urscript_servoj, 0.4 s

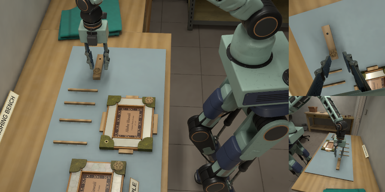R joints -3 49 -30 94 31 46 59, 538 -161 80, -1 0 -100, -99 16 1, 43. Torso joints 394. Base. Camera 457 893 1037, -6 -67 -74, -100 10 -1
servoj([-0.0598, 0.8543, -0.5196, 1.6352, 0.5420, 0.8101, 1.0344])
rq_move(176)
set_torso([0.394])
set_base([0.000, 0.000, 0.0000])

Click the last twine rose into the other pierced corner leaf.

servoj([-0.0396, 0.8763, -0.5181, 1.5858, 0.5420, 0.8277, 1.0332])
